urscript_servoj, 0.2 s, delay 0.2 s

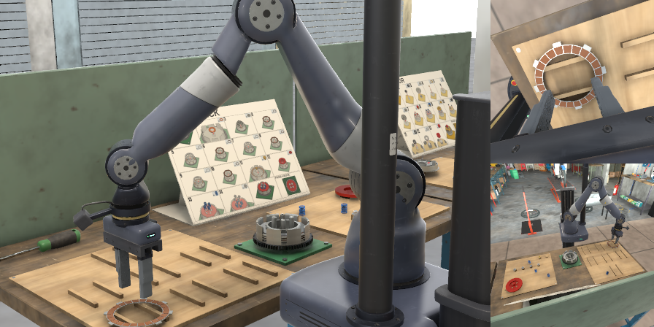R joints -59 41 90 0 49 142, 295 385 930, 0 -1 -100, 99 13 0, 53. Torso joints 546. Base. Camera -747 916 1422, 78 -58 -23, -60 -80 -2
servoj([-1.0223, 0.7125, 1.5727, -0.0065, 0.8571, 2.4703])
rq_move(131)
set_torso([0.546])
set_base([0.000, 0.000, 0.0000])

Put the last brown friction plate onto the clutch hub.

servoj([-1.0233, 0.7336, 1.5697, -0.0011, 0.8341, 2.4688])
